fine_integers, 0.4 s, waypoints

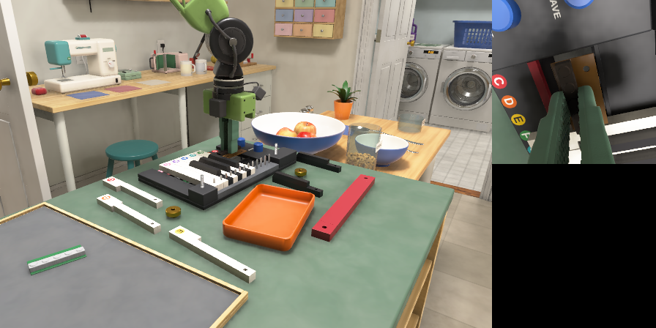R 820 222 868, 0 0 -100, 81 -58 0, 10. Camera 910 -559 1158, -6 93 -37, 100 7 1
82027,22177,86840,-27920,-14361,-17,1045

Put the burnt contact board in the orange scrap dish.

83853,17505,90518,-27991,-14316,60,0
